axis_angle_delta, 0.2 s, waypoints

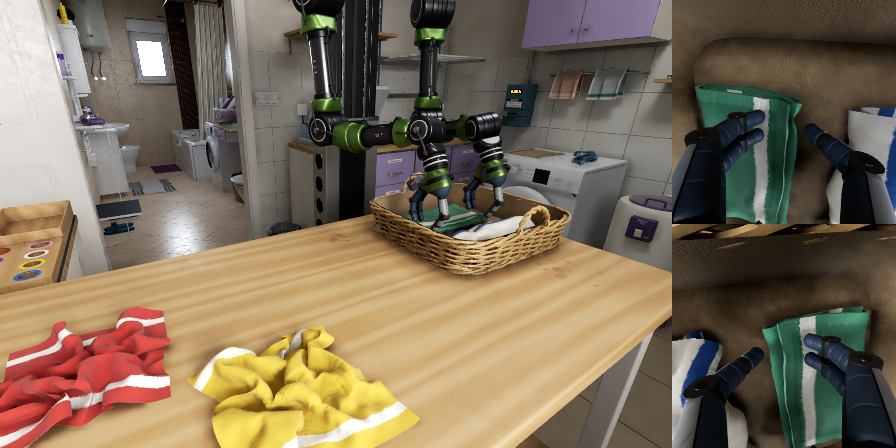R 482 -114 932, -17 0 -99, -99 1 17, 44, tips 0 -31 146, 12 30 147, -12 30 147. L 480 104 933, -16 0 -99, 99 -1 -16, 43, tips 0 31 145, 12 -29 147, -12 -29 147. Base. Camera 1113 -761 1263, -81 47 -36, 50 86 0

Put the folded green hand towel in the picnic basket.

right position: 0.0 0.0 -0.7; rotation: 0.06 1.00 0.03 0.2; gripper: 4.4; thumb: 0.0 0.0 0.0; index: 0.0 0.0 0.0; middle: 0.0 0.0 0.0
left position: 0.0 0.0 -0.7; rotation: -0.25 0.97 -0.06 0.3; thumb: 0.0 0.0 0.0; index: 0.0 -0.1 0.0; middle: 0.0 0.0 0.0
base: 0.0 0.0 0.0
